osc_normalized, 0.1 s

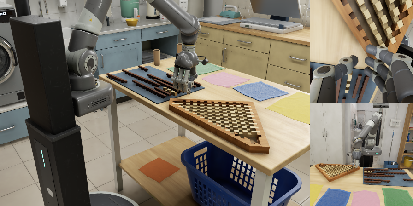R 469 -226 84, -7 -1 -100, -100 -3 7, 14, tips 0 -20 176, 30 18 178, 0 18 178, -30 18 178. Base. Camera -572 -1050 612, 65 64 -42, 70 -72 -2

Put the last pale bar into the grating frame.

[0.046, 0.172, -0.001, 0.000, -0.008, -0.063, 0.80, 0.000, 0.000, 0.000, 0.000, 0.000, 0.000, 0.000, 0.000, 0.000, 0.000, 0.000, 0.000, 0.000, 0.000, 0.000]
